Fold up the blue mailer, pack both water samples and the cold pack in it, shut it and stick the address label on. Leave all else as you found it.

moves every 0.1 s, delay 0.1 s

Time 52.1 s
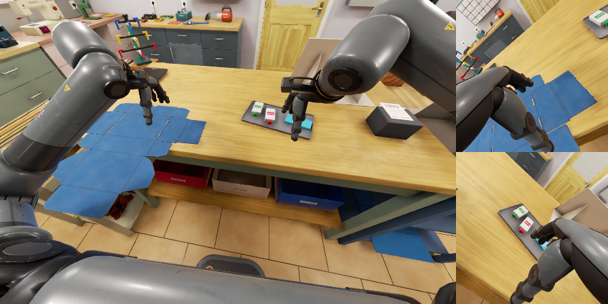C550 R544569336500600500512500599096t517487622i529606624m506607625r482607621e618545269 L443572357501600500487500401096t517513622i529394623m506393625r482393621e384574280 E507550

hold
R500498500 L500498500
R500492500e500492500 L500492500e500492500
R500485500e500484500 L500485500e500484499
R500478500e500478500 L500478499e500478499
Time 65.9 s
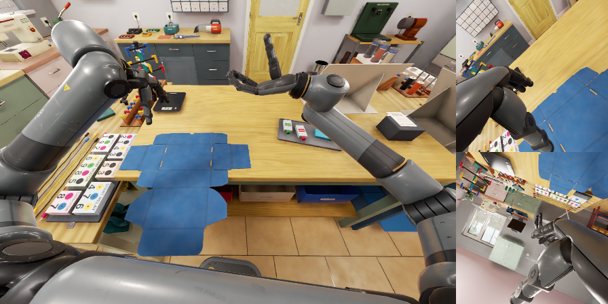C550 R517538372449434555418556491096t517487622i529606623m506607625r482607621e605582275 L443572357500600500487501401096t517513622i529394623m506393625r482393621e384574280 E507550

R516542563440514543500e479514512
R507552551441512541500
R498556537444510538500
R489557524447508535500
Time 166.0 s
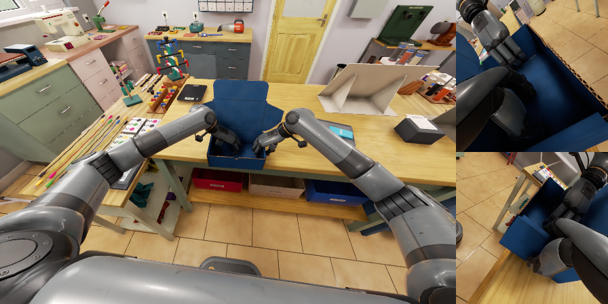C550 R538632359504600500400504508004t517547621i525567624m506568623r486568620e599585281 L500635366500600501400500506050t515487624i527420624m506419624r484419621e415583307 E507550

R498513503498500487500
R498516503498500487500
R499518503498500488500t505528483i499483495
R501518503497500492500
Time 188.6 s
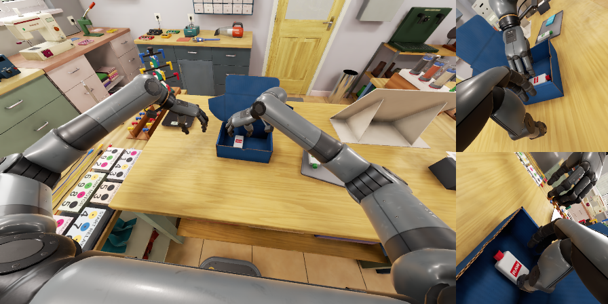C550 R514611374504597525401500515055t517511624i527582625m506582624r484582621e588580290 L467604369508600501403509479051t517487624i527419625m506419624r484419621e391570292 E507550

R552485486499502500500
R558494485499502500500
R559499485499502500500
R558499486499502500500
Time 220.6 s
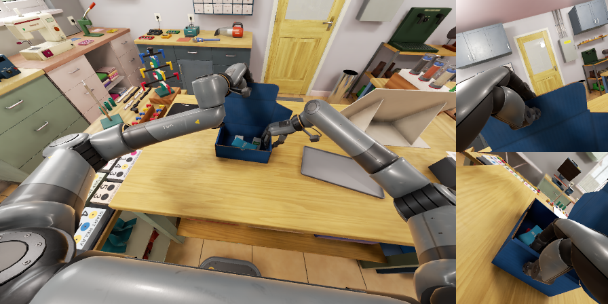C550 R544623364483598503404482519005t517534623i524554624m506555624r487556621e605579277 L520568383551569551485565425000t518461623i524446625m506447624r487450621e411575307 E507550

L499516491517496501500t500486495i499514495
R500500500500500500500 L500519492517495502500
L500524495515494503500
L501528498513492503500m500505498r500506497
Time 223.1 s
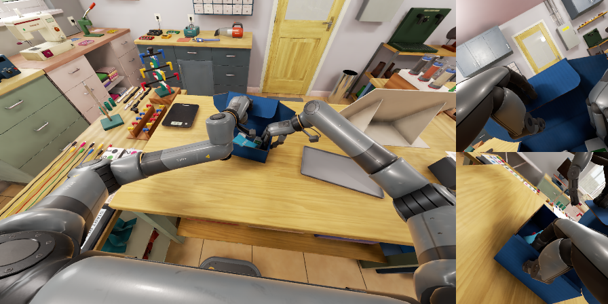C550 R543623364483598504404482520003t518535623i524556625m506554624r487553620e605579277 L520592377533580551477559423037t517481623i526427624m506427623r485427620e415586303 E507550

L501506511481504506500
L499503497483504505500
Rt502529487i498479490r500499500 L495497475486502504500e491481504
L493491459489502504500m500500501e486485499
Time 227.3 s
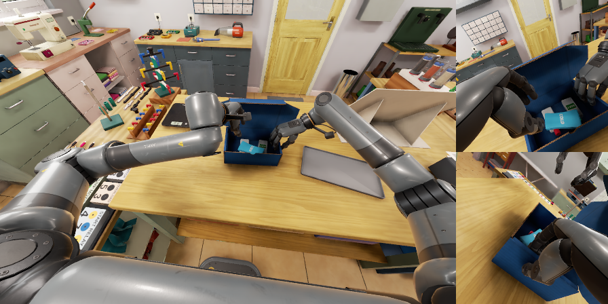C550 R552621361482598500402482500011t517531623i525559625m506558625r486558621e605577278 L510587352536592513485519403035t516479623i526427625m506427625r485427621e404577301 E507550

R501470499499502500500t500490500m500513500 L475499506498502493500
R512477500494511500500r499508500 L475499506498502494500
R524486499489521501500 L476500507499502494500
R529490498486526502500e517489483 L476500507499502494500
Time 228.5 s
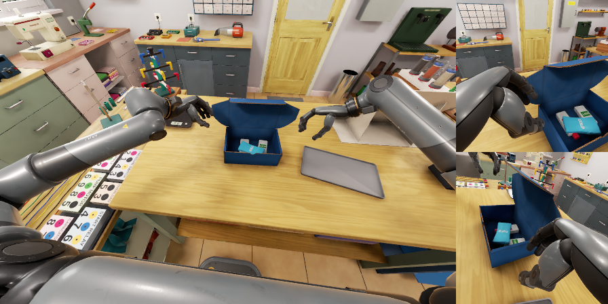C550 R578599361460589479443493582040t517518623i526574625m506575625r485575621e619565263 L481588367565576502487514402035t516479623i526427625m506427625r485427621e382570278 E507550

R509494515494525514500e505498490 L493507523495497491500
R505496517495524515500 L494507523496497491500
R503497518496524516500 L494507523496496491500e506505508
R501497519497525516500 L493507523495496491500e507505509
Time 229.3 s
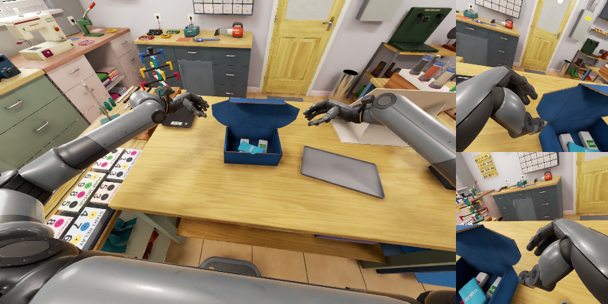C550 R581594377419558513515498599040t517518623i526574625m506575625r485575621e622565256 L476593387583555500499502400035t516479623i526427625m506427625r485427621e389576286 E507550

hold
hold
hold
L500500500
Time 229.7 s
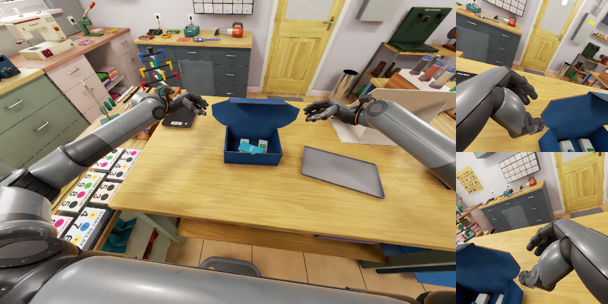C550 R581593379417553520523500597040t517518623i526574625m506575625r485575621e622565255 L476594389585553500500500400035t516479623i526427625m506427625r485427621e389577286 E507550

hold
R499501500
R499501500
R500501500
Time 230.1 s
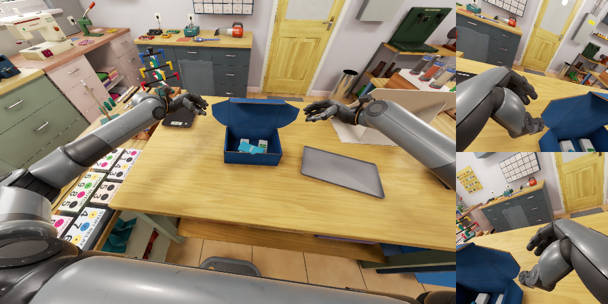C550 R581594379417553520523499597040t517518623i526574625m506575625r485575621e622565255 L475594390585553500500500400035t516479623i526427625m506427625r485427621e389577286 E507550

hold
hold
R490500502500501500500 L508500499500499500500
R481500503500502500500 L516500498500498500500
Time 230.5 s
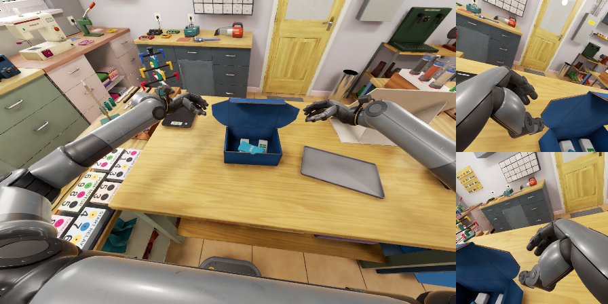C550 R581594380418553520523499597040t517518623i526574625m506575625r485575621e622566255 L476594390585553500500500400035t516479623i526427625m506427625r485427621e389577286 E507550

R477500504500502500500 L520500498500498500500
R478500505500502500500e499493507 L519500499500498500500
R478500506500502500500 L519500499500498500500
R479500505500502500500 L518500498501498500500
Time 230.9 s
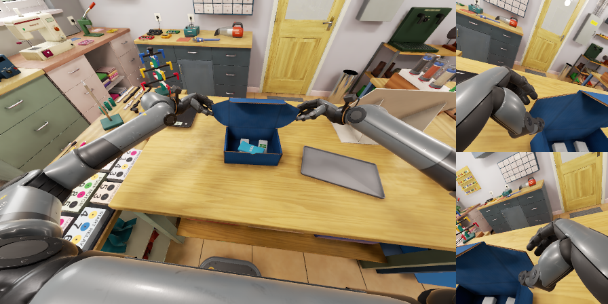C550 R571594382418553522526500597040t517518623i526574625m506575625r485575621e621564258 L484594389585553502503500400035t516479623i526427625m506427625r485427621e392580288 E507550

R486500502 L511499499
hold
L500499500
hold
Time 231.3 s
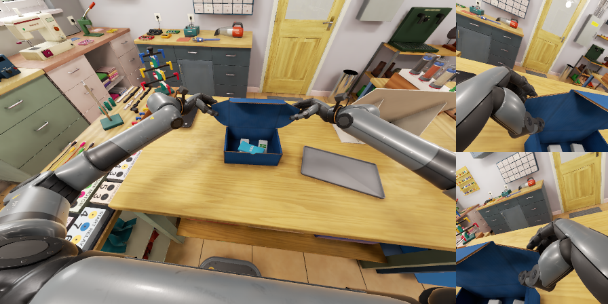C550 R566594382418553523527500596040t517518623i526574625m506575625r485575621e621563259 L488593388585553504504500400035t516479623i526427625m506427625r485427621e395583289 E507550

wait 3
L500500500
hold
hold
Rt500505500i499493499m500495500r500495500 Lt500495500i499506500m500505500r500505500
hold
Rt500505500i499494500m500495500r500495500 Lt500495500i499506500m500505500
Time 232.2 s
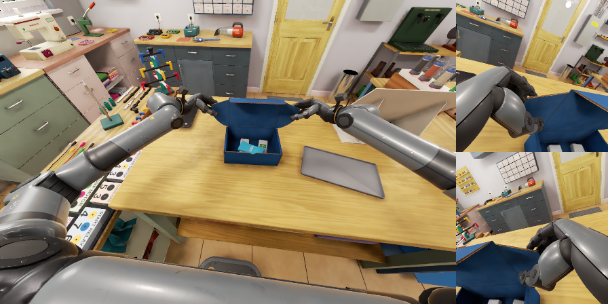C550 R566594382418553523527500596032t517522623i526569625m506571625r485571621e621563259 L488594389585553504504500400028t516476623i525432625m506431625r485430621e395583289 E507550

Rt500504500i500496500m500495500r500495500 Lt500496500i499507500m500505500r500505500
Rt500504500i500496500m500495500r500495500 Lt500496500i499506500m500505500
Ri499495500m500495500r500495500 Lt500496500i499507500m500505500r500505500
Rt500504500i500495500m500495500r500495500 Lt500496500i499507500m500505500r500505500
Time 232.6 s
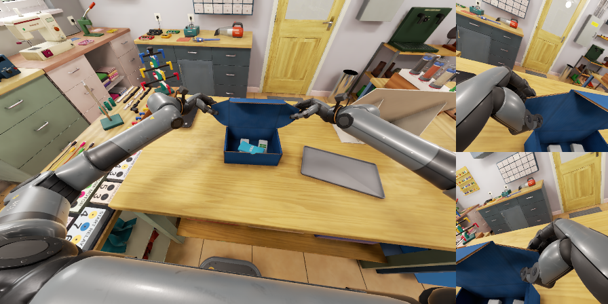C550 R566594382418553523527500596023t517526623i525564625m506566625r486566621e621563259 L488594389585553504504500400017t517472624i525439625m506437625r486435621e395583289 E507550

Rt500504500i500495500m500495500r500495500 Lt500496500i499507499m500505500r500505500
Rt500504500i499495500m500495500r500495500 Lt500496500i499508499m500505500r500505500
Rt500504500i500495500m500495500r500495500 L500500500t500495500m500506500r500505500
Rt500504500i499495500m500495500r500495500 Lt500495500m500506500r500505500
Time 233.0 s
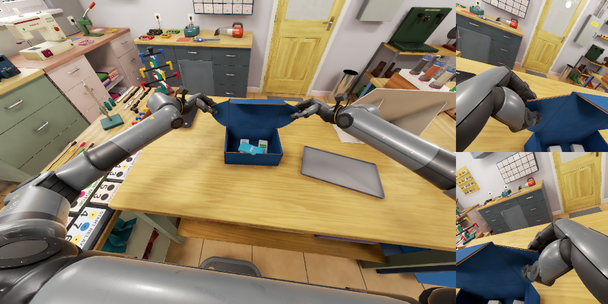C550 R566594382418553523527500596013t517530623i525559625m506560625r486560621e621563259 L488594389585553504504500400007t517467624i524446625m506442625r486441621e395583289 E507550

Rt500504500i499494500m500495500r500494500 Lt500495500m500506500r500505500
Rt500504500i499495500m500495500r501494500 L500500500t500499500m500501500r501506500
Rt500504500m500495500r500495500 Lt501495499i500504499m500501499r501508500
Rt500505500 Lt501490496i499506497m500502498r500502499
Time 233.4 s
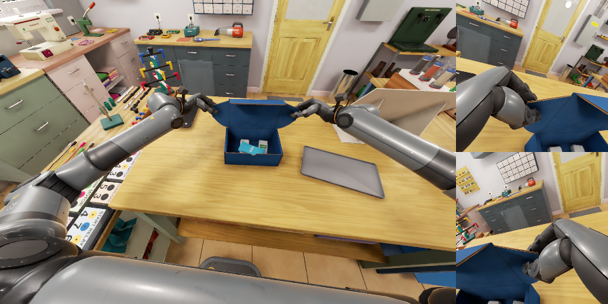C550 R566594382418553523527500596002t517535624i524552625m506554625r487554622e621563259 L488594389585553504504500400001t517465624i524448625m506447625r487447622e395583289 E507550

Rt500502499i500497499m500499499r500498499 Lt502486495i499507497r500503499
Rt500507498i500494498m500499499r500497499 Lr500503499
Rt501511496i499492497m500497498 Lt501487496i499508498m500503499r500502499
R501500499500502499500t501513496 L501500496499495500500r500503499
R500500496500506499500i499492497m500496498 L502501490499486500500i499508497
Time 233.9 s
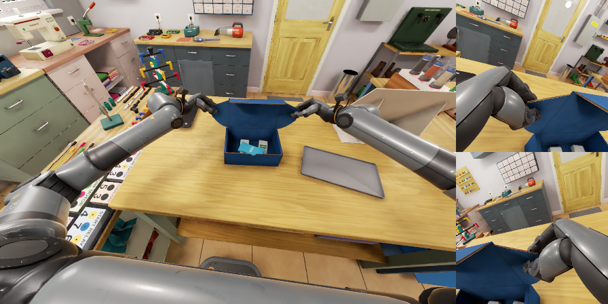C550 R566594382418553523527500596000t517536623i524551625m506552624r487552621e621563259 L488594389585553504505500400000t517464623i524449625m506448624r487448622e395584288 E507550

R498500493500508500500t501513496r500497499 L504501485500480500500
R496501492500508501500e503503490 L505501483500479500500
R495501493500507500500m500497499 L507501485500478500500
R494501494500507500500 L509501487500478500500
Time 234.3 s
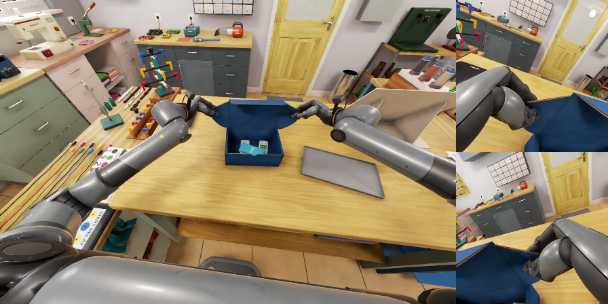C550 R566594380422553532537500593000t517536623i524551625m506552624r487552621e622564255 L489594384580554528533500406000t516464623i524450624m506448624r487447622e403599282 E507550

R494501494500508501500 L511501488500478500500
R493501494500508501500 L513501488500478499500
R492501495500508500500 L515501488500479499500e534517503
R491501496500508500500 L518501488500479500500e536512507
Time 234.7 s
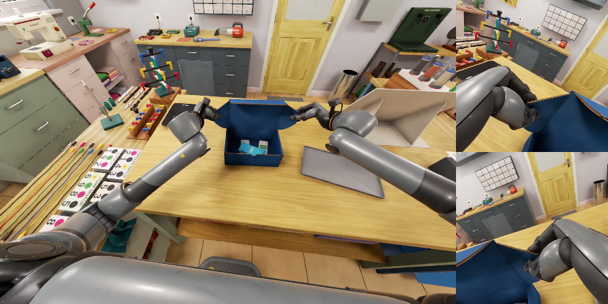C550 R565594378425553540547500588000t517537623i524551625m506552624r487551621e622571252 L491594380569553549558500419000t516463623i524449625m506448624r487448622e412607280 E507550

R491501495500507501500 L520500489501479500500e539509511
R492501495500507501500 L523500491501481500500
R493501495500508500500 L525500493500485500500
R492501495500508500500 L526500496500489500500
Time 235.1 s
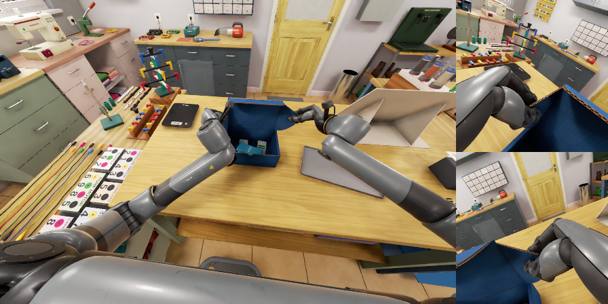C550 R563594376431553549558500581000t517537623i524551625m506552624r487551621e619580249 L498594376548553570582500443000t517463624i524446626m506449624r487450621e432612284 E507550

R489501495500510500500 L519500498500497500500
R486502495500515500500 L504500500499508500500
R481501494501518500500 L491501501499516500500
R479501494500519500500 L486501502500518500500e464498490
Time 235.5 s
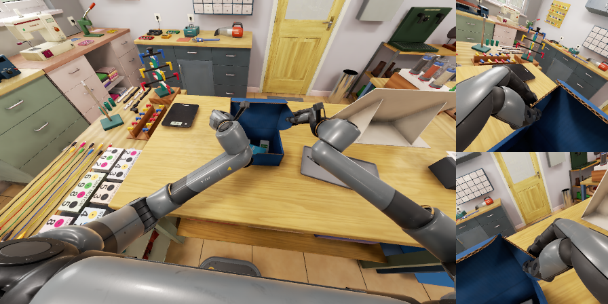C550 R560594374443553562573500568000t518536623i524553626m506551624r487549621e611591251 L501594375547553571583500445000t518463623i524445626m506448624r487450621e431612284 E507550

R479501495500519500500t501512496i499489496m500499500r500499500 L487500502500518500500e464495491
R480501497500518500500 L491500504499519500500
R480501499500515500500 L494501505499519500500
R477501501500512500500e474510525 L494501505500518499500
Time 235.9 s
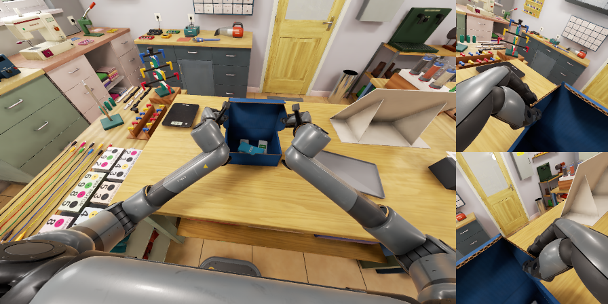C550 R555594372460553575588500547000t518537623i524554626m506551624r487549621e604598256 L496593376560553559570500429000t518463623i524445626m506448624r487450621e421610281 E507550

R478501502500508500500e480506520 L496501503500514499500
Lt499489496i499513495m500501499r500501500
R492501501t498511496i499486495r500499500 L505501499500505500500
hold
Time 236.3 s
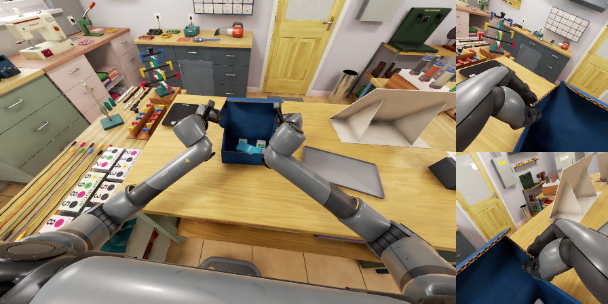C550 R550594372473553580594499533001t519537623i524556626m506552625r487549621e597601264 L493593377569553549558500418001t518464623i524444626m506447624r487451621e413608279 E507550

hold
R502501500499494501500t499505498i499493498m500499499 L502500500t499494498i499507498m500501500
R508501500499491501500t501500500i500499500m500499500r500501500 L498500501t500499500i500501500m500500501
R513501500499490500500t500499500i500501500m500501500r500502500 L496500498500504500500t500501500i500499500m500499500r500499500
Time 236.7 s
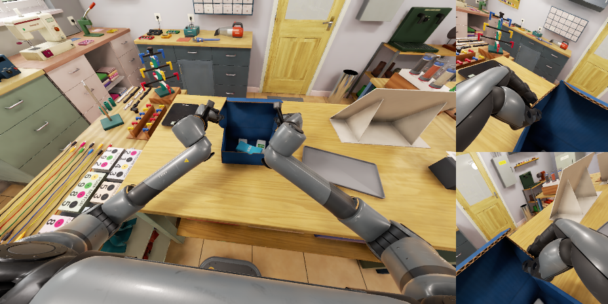C550 R551594372469553579593500536001t519536623i524555626m506552625r487548621e599601261 L492593377570553548557500418001t518464623i524444626m506448624r487451621e412607278 E507550

R516501499499490500500t500499500i500503500m500502500r500503500 L495500495500505500500t500502500i500498500m500498500r500498500
R516501496500490500500t500498500i501507501m500503500r500503500e521489480 L493500493500504500500t500502500i500498500m500497500r500497500
R515500493500490500500t500497500i501506500m500504500r500503500 L492500493500503500500t500503500i500497500m500496500r500496500
R515500491499490500500t499491500i501514500m500511500r499510500 L491500494500503500500t500508500i501489498m500490500r499489500
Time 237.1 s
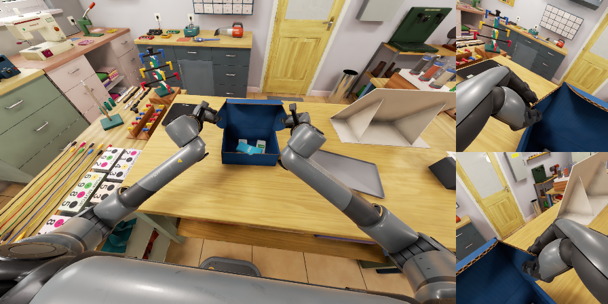C550 R556594371459553574587500549004t519534623i524556626m506554625r487551621e607597253 L489594375572553545552500415006t518466624i524442626m506445625r487449621e407606275 E507550

R514500491499490500500t499487500i502516498m500513499r498520501 L491500494500503500500t499513500i501486499m500486500r499485501
R514500492500491500500t498483500i502517498m500514499r498522500 L491500494500503500500t499517500i502484499m500486500r498483500e486494493
R514499492500491500500t499482500i502517498m500515500r498521500 L491500494499503500500t499519500i502484500m500484500r498483500
R515500492500490500500t499484500i501514500m500517501r499512500 L491500494499503500500t500515500i501487500m500484500r498481500
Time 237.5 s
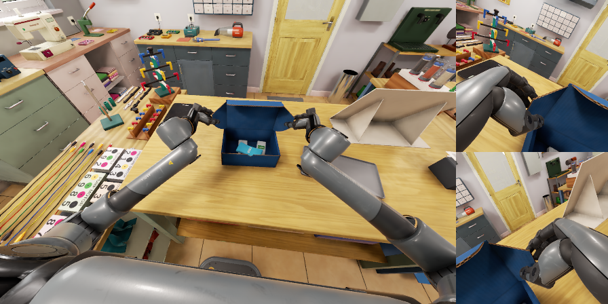C550 R562594368450553568580500560030t518522624i526570625m506567624r485569621e612593246 L486594373574553542549500413031t517478624i526428625m506432624r486435621e403605273 E507550

R514500492500491500500t500491500r499509500e515479481 L492500494500502500500t500507500r499487500
R509500494500495501500t500498500m500507500 Li500497500r499492500
Rt500501500 L498500499
R500500501500500500500
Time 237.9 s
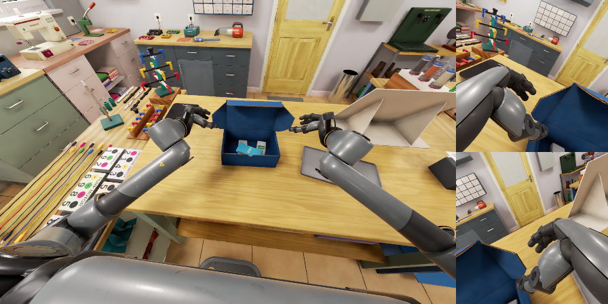C550 R567594364442553562573500569059t517508624i527584625m506584625r484583621e618586238 L483594371575553539547500411058t517491624i527416625m506416624r484416621e399603270 E507550

Rr500501500
R500500500500498499500t500497500i500503500m500503500r500503500 L499500500500502501500t500502500i500498500m500497500r500497500
R504498499500490495500t500492500i501508500m500509500r499509500 L494498500502510506500t500508500i501492500m500492500r499492500
R509497499500481490500t500487500i501513500m500514500r499513500 L489496500503518510500t500513500i501487500m500487500r499487500
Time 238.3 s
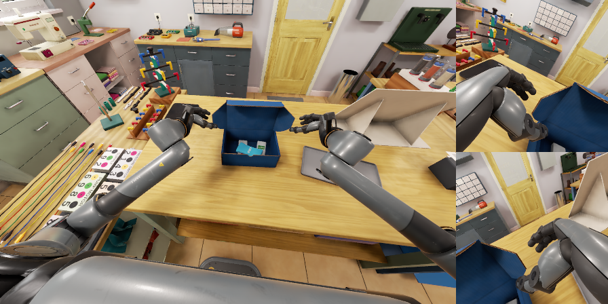C550 R567594364440554560570499571061t517508624i527586625m506586625r484585621e620582238 L483594371575554537544501410060t517492624i527415625m506415624r484414621e396600270 E507550

R510496500500476487500t500488500i501512500m500512500r499512500 L486496500503521513500t500513500i501488500m500488500r499488500
R509496500500475487500 L485496500504521513500i501493499
R510496500500477489500 L486496501504520512500
R510496499500480490500 L488496501503518510500
